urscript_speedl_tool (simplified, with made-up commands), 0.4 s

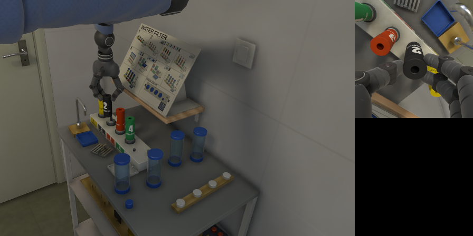R -253 605 1173, -1 99 10, -98 -3 19, 25, tips 0 -25 176, 15 24 178, -15 21 177. Base. Camera 814, 4 51 86, 100 -8 0

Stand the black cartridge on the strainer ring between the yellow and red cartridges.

speedl(in_tool([-0.065, -0.002, 0.024, 0.01, 0.00, -0.02]), a=5)
rq_move(238)
set_thumb([0.000, 0.000, 0.000])
set_index([0.000, 0.000, 0.000])
set_middle([0.000, 0.000, 0.000])
set_base([0.000, 0.000, 0.000])
